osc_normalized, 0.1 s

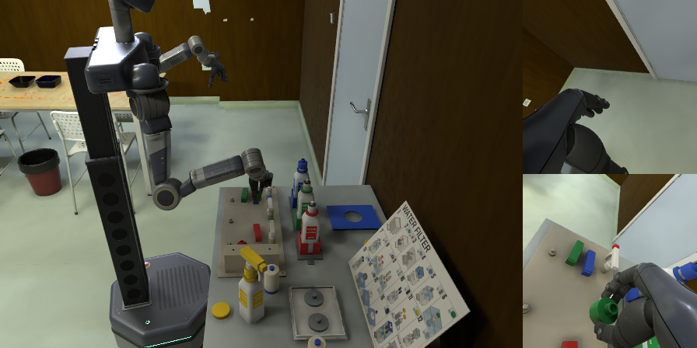R 414 -248 136, -1 -1 -100, 49 87 -1, 30, tips 16 23 124, 24 68 125, 6 68 125, -10 43 56, -22 42 51. L 412 499 313, 0 0 -100, -79 -62 0, 96, tips 15 12 123, 21 -106 124, 4 -106 125, -13 -107 122, -28 -104 102. Base. Camera 104 -1419 986, 23 82 -53, 96 -27 0

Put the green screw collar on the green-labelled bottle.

[0.114, -0.040, 0.085, -0.003, -0.009, 0.071, 0.68, 0.000, 0.000, 0.000, 0.000, 0.000, 0.000, 0.000, 0.000, 0.000, 0.000, 0.000, 0.000, 0.000, 0.000, 0.000, 0.000, 0.000, 0.000, 0.000, 0.000, 0.000, -1.00, 0.000, 0.000, 0.000, 0.000, 0.000, 0.000, 0.000, 0.000, 0.000, 0.000, 0.000, 0.000, 0.000, 0.000, 0.000, 0.000, 0.000, 0.000]
